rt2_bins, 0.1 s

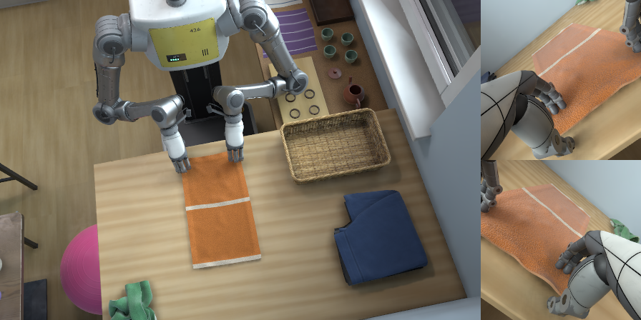R 409 -100 18, 6 2 -100, 99 8 6, 47, tips 13 19 134, 25 83 135, 6 83 135, -11 84 131. L 409 91 18, 6 -2 -100, -100 8 -6, 48, tips 13 -19 134, 25 -83 135, 6 -83 135, -11 -84 131. Base. Camera 1074 49 1534, -38 4 -92, 19 98 -4

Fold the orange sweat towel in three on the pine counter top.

0 129 128 129 128 128 128 145 128 129 128 128 128 128 128 129 128 128 126 128 128 128 128 128 128 128 145 128 127 128 128 128 128 128 127 128 128 130 128 128 128 128
